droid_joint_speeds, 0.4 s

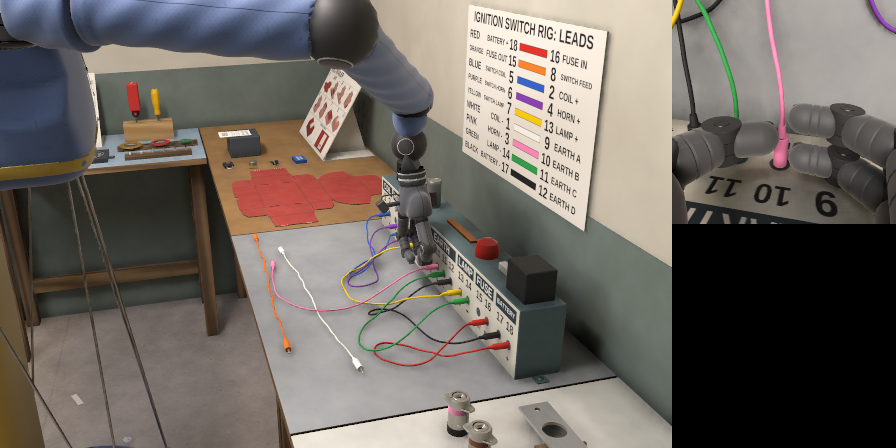R joints 88 31 -115 88 -69 -8 59, 823 -240 69, 5 -14 -99, 3 99 -14, 6, tips 0 -15 158, 15 12 159, -15 15 159. Torso joints 843. Base. Camera 274 -1563 737, 24 89 -37, 96 -27 -2

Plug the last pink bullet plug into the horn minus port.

[0.09, 0.06, -0.09, 0.58, 0.13, -0.10, -0.66, 0.88, 0.000, -0.001, -0.001, 0.000, 0.001, -0.002, 0.000, 0.001, 0.000, -0.006, 0.000, 0.000, 0.000]
